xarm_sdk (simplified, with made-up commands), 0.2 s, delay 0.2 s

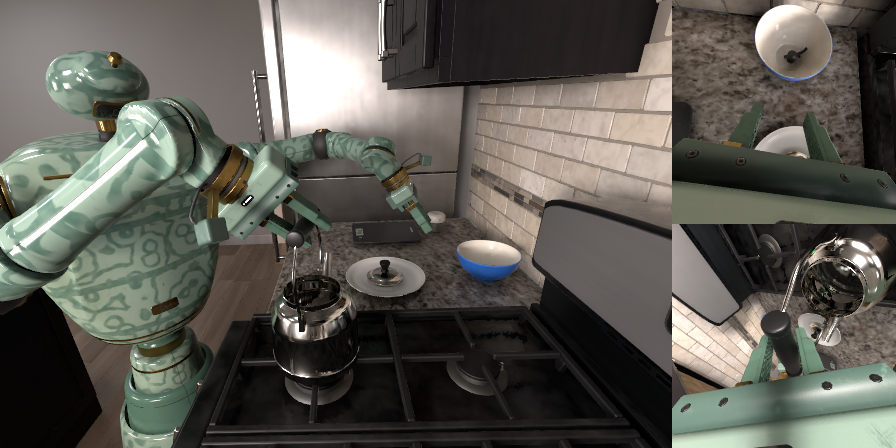R 588 115 1191, 24 70 -67, -60 -43 -67, 30. L 514 540 1056, 47 33 -82, 57 -82 0, 51. Camera 919 -151 1362, -68 64 -36, 70 72 -5
right.set_servo_cartesian([587.7, 115.2, 1190.7, -135.1, 18.7, -36.6])
right.set_gripper_position(232)
left.set_servo_cartesian([513.8, 540.1, 1055.6, -179.8, -35.1, 34.5])
left.set_gripper_position(397)

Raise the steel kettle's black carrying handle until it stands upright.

right.set_servo_cartesian([586.2, 109.7, 1196.2, -135.1, 18.7, -36.6])
right.set_gripper_position(425)
left.set_servo_cartesian([513.7, 540.0, 1055.7, -179.8, -35.1, 34.5])
